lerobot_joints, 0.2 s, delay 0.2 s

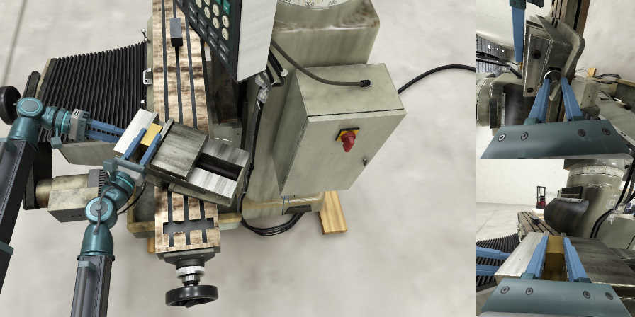R joints -42 183 213 -85 -24 -95, 870 438 103, 95 30 -4, 30 -95 0, 32. L joints 40 231 233 70 -96 16, 842 537 32, 52 -79 -34, -44 9 -89, 23. Torso joints 726. Camera 584 -29 898, 41 27 -87, 61 -79 5
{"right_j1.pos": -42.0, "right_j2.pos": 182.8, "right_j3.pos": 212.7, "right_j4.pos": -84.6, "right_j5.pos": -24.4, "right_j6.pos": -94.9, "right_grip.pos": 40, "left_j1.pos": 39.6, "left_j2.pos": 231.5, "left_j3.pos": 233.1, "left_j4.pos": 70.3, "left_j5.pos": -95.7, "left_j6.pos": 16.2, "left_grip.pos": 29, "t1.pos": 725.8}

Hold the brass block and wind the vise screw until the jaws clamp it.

{"right_j1.pos": -42.0, "right_j2.pos": 182.4, "right_j3.pos": 212.3, "right_j4.pos": -85.0, "right_j5.pos": -24.3, "right_j6.pos": -94.7, "right_grip.pos": 0, "left_j1.pos": 39.7, "left_j2.pos": 232.9, "left_j3.pos": 234.5, "left_j4.pos": 69.9, "left_j5.pos": -96.3, "left_j6.pos": 32.2, "left_grip.pos": 29, "t1.pos": 726.1}
